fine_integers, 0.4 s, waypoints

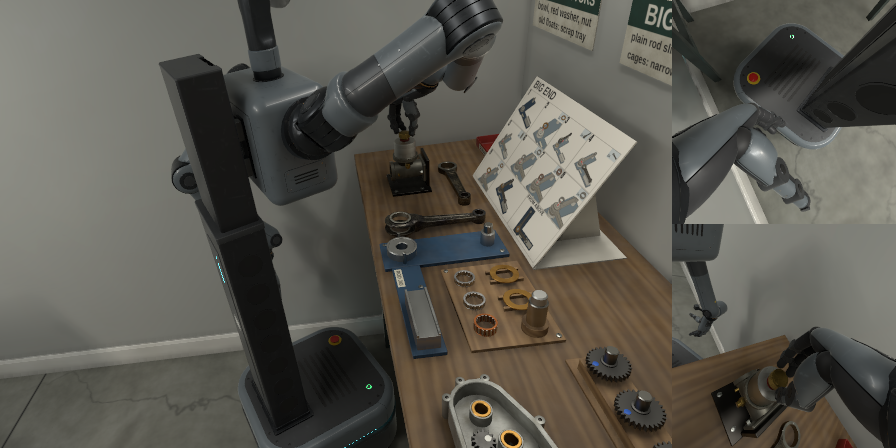R 391 -12 1025, -1 0 -100, -10 100 0, 24, tips 10 26 123, 26 69 125, 6 63 122, -14 42 56. L -62 238 469, -75 -5 -66, -62 42 67, 96, tips 17 13 122, 29 -106 123, 6 -107 125, -18 -107 121. Base. Camera -265 -980 1501, 34 77 -54, 88 -46 -12
39096,-1175,102491,1557,-31247,0,2381,992,2597,12262,2554,6914,12460,560,6343,12235,-1353,4247,5627,-6165,23778,46913,12911,-19597,-5235,9600,1688,1263,12196,2906,-10597,12349,560,-10689,12459,-1799,-10703,12099,0,0,0

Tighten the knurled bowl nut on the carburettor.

38132,-1245,106157,3771,-31098,60,6795,1596,315,12366,2801,9208,12462,560,9086,12409,-1340,3957,6426,-6184,23770,46904,12915,-19604,-5229,9600,1685,1261,12197,2906,-10595,12350,560,-10687,12460,-1799,-10704,12098,15,0,-1
